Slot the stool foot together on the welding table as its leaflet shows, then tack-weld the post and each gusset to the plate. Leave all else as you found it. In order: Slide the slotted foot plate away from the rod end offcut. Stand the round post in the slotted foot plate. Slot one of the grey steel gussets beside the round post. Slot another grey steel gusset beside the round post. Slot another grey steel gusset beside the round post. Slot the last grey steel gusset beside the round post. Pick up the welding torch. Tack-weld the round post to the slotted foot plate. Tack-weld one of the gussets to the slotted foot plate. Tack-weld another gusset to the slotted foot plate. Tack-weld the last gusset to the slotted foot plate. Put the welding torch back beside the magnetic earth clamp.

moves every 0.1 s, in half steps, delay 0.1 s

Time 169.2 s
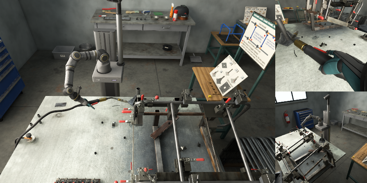C541 R399767513530577555567524430009t514554590i521618585m505533577e369688572

R486496510 B502505500
R489496509 B501504500
R491496510 B501503500
hold
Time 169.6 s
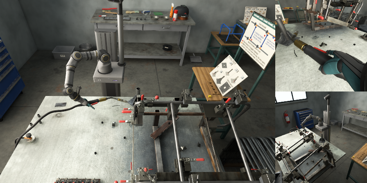C541 R399767513530577555567524430009t513554590i521618585m505533577e370688572

R498498506 B501501500
hold
hold
hold
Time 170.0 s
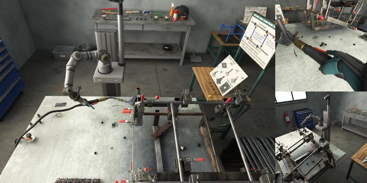C541 R398767513530577555567524430009t513554590i521618585m505533577e371688572

R496492507505500504500
R491490514512498508500
R488488526519498512500
R488490534525500514500
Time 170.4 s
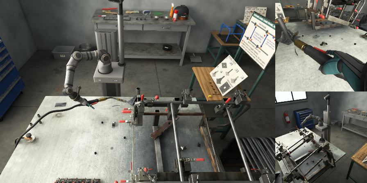C541 R397767514525577559568529433009t514554590i521618585m505533577e372686570

R485490541529502515500
R485490541531502516500
R487490542531502516500
R495490538531500516500
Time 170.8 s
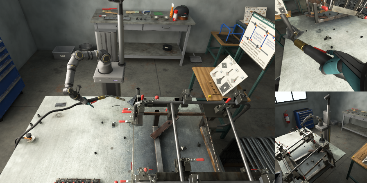C541 R394766520516569571566545441009t514554590i521618585m505533577e375683568

R513492531530500518500
R533494523528502517500
R555496513526502516500
R565498507524502516500
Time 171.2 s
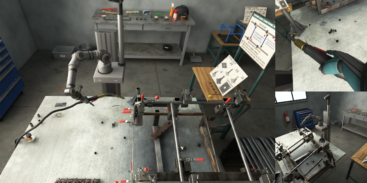C541 R395765524508559580563559450009t514554590i521618585m505533577e379682565

R561498506521502513500
R550498507516502509500
R535496509
R525496508505502504500
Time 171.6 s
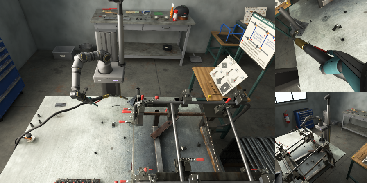C541 R403764524503548587558570459008t514555589i521618585m505533576e385683560

hold
hold
hold
R508496509
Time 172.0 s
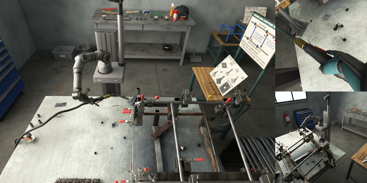C541 R406764524502546589557572461008t514555589i521618585m505533576e386684559

hold
hold
R514500510
R523504515
R533510521498504501500
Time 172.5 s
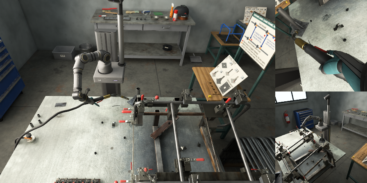C541 R406764524502546589557572461008t514555589i521618585m505533576e386684558

R539514522
R544516526
R545516524495502503500
R546516527
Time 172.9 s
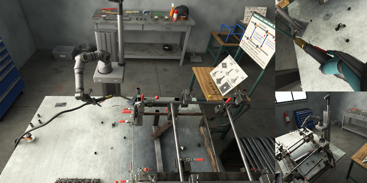C541 R411767526503546589556573461008t514555589i521618585m505533576e387683558

R546514527495502503500
R540512525
R530508520e496494505
R521502515
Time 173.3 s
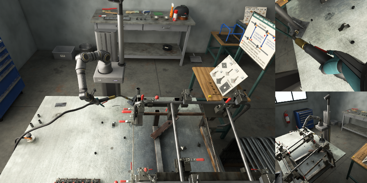C541 R417770529502547588555573460008t514555589i521618585m505533576e388682558

hold
R512498510
hold
hold
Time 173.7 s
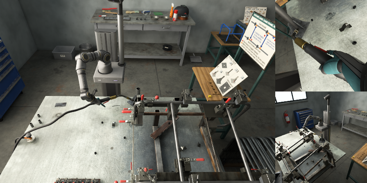C541 R418771529503547588555573459008t514555589i521618585m505533576e388682558

R510496509498502501500
hold
hold
R507496511
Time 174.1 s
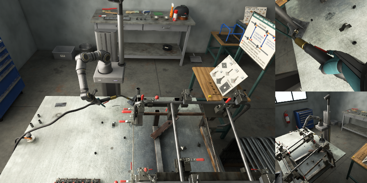C541 R419771529503547588554573459008t514555589i521618585m505533576e388682558

R509498511
R511500512
R515502513
R516504515496500501500
R516504515
R513504512
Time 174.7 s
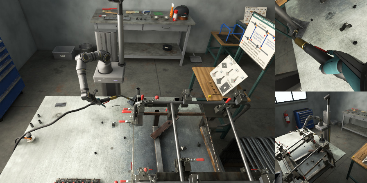C541 R419772530503547588554573459008t514555589i521618585m505533576e388682558

R511502512497502503500
R509500511496502505500
R509496511496502507500
R507496511494500506500
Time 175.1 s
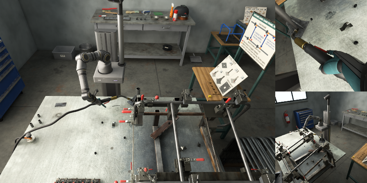C541 R420773530502548588553574458008t514555589i521618585m505533576e388682558

hold
hold
R510496509497500503500
hold
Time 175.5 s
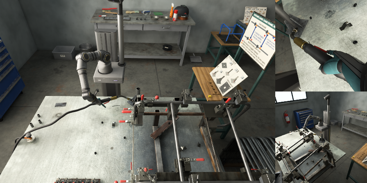C541 R420773530501549587552574458008t514555589i521618585m505534576e389681558

hold
hold
Ri500496503
Ri499489510
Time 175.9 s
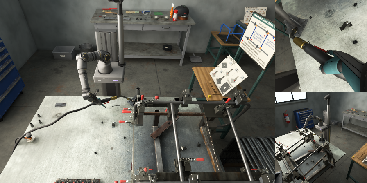C541 R420773530500549587551575458008t514555589i521617586m505534576e389681558

Ri499488510
Ri499488508
Ri499493505
hold
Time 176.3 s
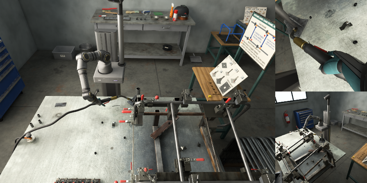C541 R420773530500549587551575458001t514555589i519603597m505534576e389681558

hold
Ri500498501
hold
hold
Ri502510493
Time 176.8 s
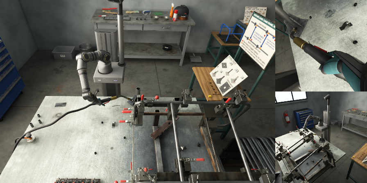C541 R420773530500549587551575458000t514555589i519600599m505534576e389681558

Ri503509493
Ri503509493
Ri501509492
Ri501511489
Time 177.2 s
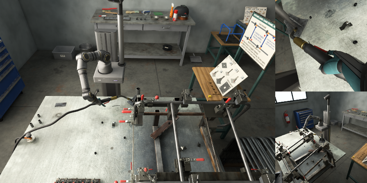C541 R420773530500549587551575458005t514555589i522611591m505534576e389681558

Ri500509491
hold
hold
hold
